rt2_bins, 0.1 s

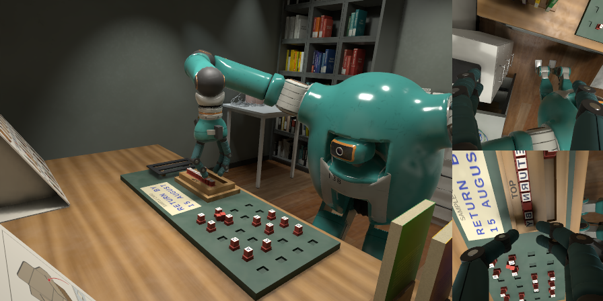R 439 -276 92, -7 1 -100, -96 28 6, 24, tips 0 -21 145, 12 20 147, -12 20 147. L 329 277 322, 0 -1 -100, -1 -100 1, 126, tips 0 75 145, 12 -74 147, -12 -74 147. Base. Camera 1002 219 376, -75 -60 -29, -63 77 4

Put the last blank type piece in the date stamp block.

0 135 135 128 129 128 141 207 128 128 128 128 128 128 128 128 128 128 128 128 128 128 128 0 128 128 128 128 128 128 128 128 128 128 128 128
